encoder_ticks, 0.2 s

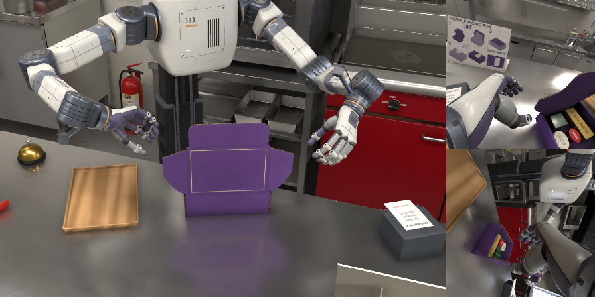R joints 71 67 -67 77 139 -96 -150, 512 -338 222, 39 61 -69, -84 54 0, 55, tips 15 12 125, 21 82 125, 4 83 125, -13 83 121, -28 85 109. L joints 60 15 -28 58 76 -72 10, 704 60 209, -27 -67 -69, -93 37 0, 56, tips 15 -11 124, 21 -82 125, 4 -82 125, -12 -83 122, -28 -85 109. Torso joints 792. Camera 1658 -684 921, -77 38 -52, 44 90 1
2852,2814,1287,2929,3626,951,338,55,15,12,125,21,82,125,4,83,125,-13,83,121,-28,85,109,2729,2221,1734,2705,2915,1227,2159,56,15,-11,124,21,-82,125,4,-82,125,-12,-83,122,-28,-85,109,792

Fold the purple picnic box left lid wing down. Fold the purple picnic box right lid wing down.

2878,2711,1287,2793,3591,845,264,56,15,12,125,21,83,125,4,83,125,-13,82,121,-28,85,109,2707,2209,1727,2718,2905,1244,2160,56,15,-11,124,21,-82,125,4,-82,126,-12,-83,122,-27,-85,109,792
